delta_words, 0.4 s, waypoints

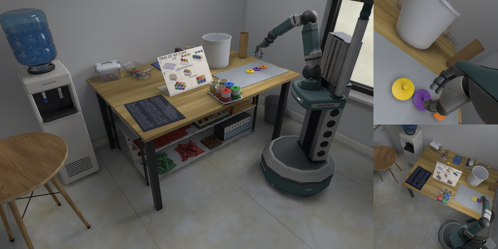R 581 785 2136, 0 100 0, -40 0 92, 25, tips 15 27 125, 21 67 125, 4 67 125. Base. Camera 1678, -2 56 83, 100 4 0

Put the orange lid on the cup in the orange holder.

R right 69 down 21 away 87 cw 9t500499500i500500500m500500500 B500500500
